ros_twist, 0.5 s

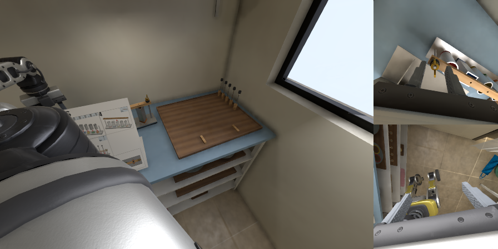R 249 -205 407, 0 0 -100, 0 -100 0, 110. L 52 745 165, 0 0 -100, 100 -2 0, 42. Base. Head 43 44. Camera 100 56 536, 53 49 -69, 68 -73 0

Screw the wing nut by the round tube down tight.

right_twist: {linear: {x: 0.000, y: 0.000, z: 0.000}, angular: {x: 0.00, y: 0.00, z: 0.00}}
right_gripper: {position: 0.110}
left_twist: {linear: {x: -0.004, y: 0.000, z: -0.020}, angular: {x: 0.00, y: 0.00, z: 0.00}}
left_gripper: {position: 0.042}
cmd_vel: {linear: {x: 0.000, y: 0.000}, angular: {z: 0.000}}
head: {pan: 0.00, tilt: 0.00}
